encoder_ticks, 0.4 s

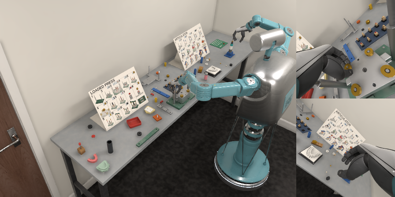R joints 133 81 -94 124 86 -85 43, 431 -350 297, 0 0 -100, 100 0 0, 29, tips 15 25 124, 23 69 125, 7 69 125. L joints 111 62 -116 107 57 -52 64, 552 325 88, 0 0 -100, -100 -7 0, 18, tips 16 -31 124, 24 -64 125, 6 -65 125. Torso joints 288. Base. Camera -367 1674 1388, 51 -57 -64, -75 -66 0
3563,2969,975,3456,3029,1082,2537,29,15,25,124,23,69,125,7,69,125,3308,2754,724,3265,2700,1454,2772,18,16,-31,124,24,-64,125,6,-65,125,288,0,0,2048

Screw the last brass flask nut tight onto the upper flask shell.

3566,2967,977,3454,3032,1079,2536,29,15,25,124,23,69,125,7,69,125,3278,2587,758,3208,2704,1081,3316,20,17,-30,124,24,-65,125,6,-65,124,287,0,0,2048
